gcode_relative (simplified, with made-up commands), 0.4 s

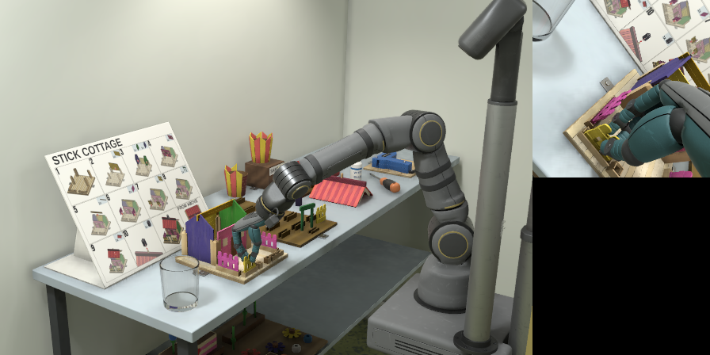R 408 319 44, -1 -4 -100, 99 12 -2, 5, tips 13 27 105, 18 45 105, 3 44 106. Base. Camera -380 1413 653, 53 -79 -30, -83 -56 0

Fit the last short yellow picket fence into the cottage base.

G91 G1 X3.2 Y-51.2 Z38.8 A0.0 B0.0 C-1.8 S31.3
M100 (thumb) -0.1 -9.2 -0.1
M100 (index) -0.1 13.4 -0.1
M100 (middle) 0.0 15.7 -0.1
